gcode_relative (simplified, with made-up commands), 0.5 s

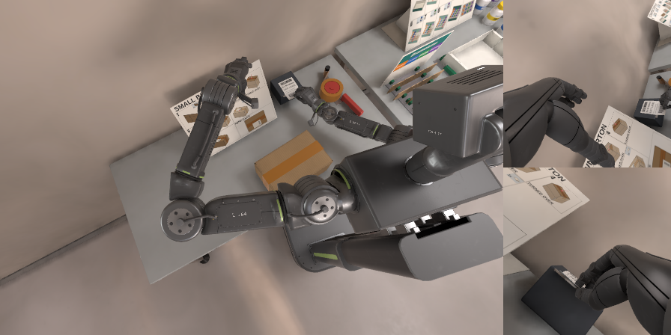R 615 14 86, 69 29 -66, 61 26 75, 0, tips 13 32 103, 20 42 105, 4 43 104, -10 41 101, -23 40 92. L 477 269 460, 30 -17 -94, -81 47 -34, 81, tips 13 10 103, 18 -89 104, 4 -89 105, -11 -90 102, -24 -88 86. Base. Camera 0 348 1061, 33 -2 -95, -29 -95 -8

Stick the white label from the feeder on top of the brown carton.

T1 G91 G1 X-13.9 Y-2.8 Z41.7
T1 M100 (thumb) 1.2 2.4 -1.3
T1 M100 (index) 0.8 2.6 1.5
T1 M100 (middle) -0.2 1.1 0.7
T1 M100 (ring) 0.0 1.0 -0.2
T2 G91 G1 X0.2 Y0.0 Z-0.1
M100 (base) -0.3 0.1 0.0
